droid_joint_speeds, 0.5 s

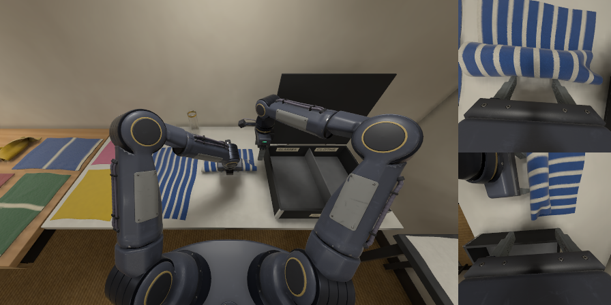R joints 6 38 33 82 -39 76 -54, 518 -135 171, 0 0 -100, 100 1 0, 85. L joints -19 50 14 101 -67 41 80, 497 -3 42, 34 0 -94, 0 -100 0, 75. Torso joints 496. Base. Head 0 49. Camera 52 -1 687, 66 0 -75, 0 -100 0

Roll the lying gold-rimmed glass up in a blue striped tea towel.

[0.00, 0.00, 0.00, 0.00, 0.00, 0.00, 0.00, 0.23, 0.04, 0.01, 0.05, -0.14, 0.10, 0.08, -0.17, 0.32, 0.000, 0.000, 0.000, 0.000, 0.00, 0.00]
